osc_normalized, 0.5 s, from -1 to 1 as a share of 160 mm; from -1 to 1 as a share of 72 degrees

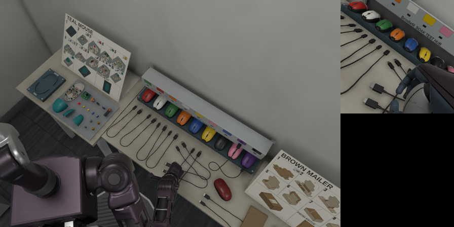R 161 -341 61, 12 12 -99, 74 -68 0, 5, tips 14 26 91, 15 53 92, 6 36 62, -8 34 55, -18 33 50. Base. Camera -133 -266 1293, 43 -9 -90, -17 -99 2

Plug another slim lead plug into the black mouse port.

[-0.010, -0.010, -0.002, 0.000, 0.000, 0.000, 0.85, 0.000, 0.000, 0.000, 0.000, 0.000, 0.000, 0.000, 0.000, 0.000, 0.000, 0.000, 0.000, 0.000, 0.000, 0.000, 0.001, 0.001, 0.000]
